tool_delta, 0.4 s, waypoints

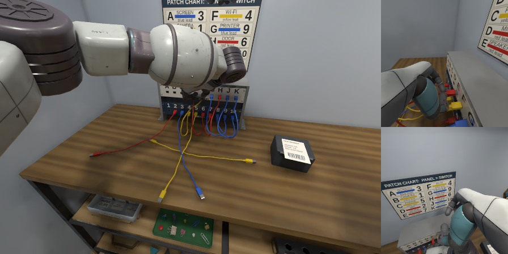R 74 -46 583, -38 84 38, 71 0 70, 14, tips 24 34 133, 26 83 136, 9 54 93. L 19 282 651, 4 84 55, 100 1 -8, 0, tips 23 -47 134, 28 -66 136, 9 -54 93. Base. Head -5 34. Camera 456, 0 56 83, 100 0 0

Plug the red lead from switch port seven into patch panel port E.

R501501501500500500499t500501500i500499500m500500500 L509501511500500500501t504477486i504521486m500500493 B500500500 E500500
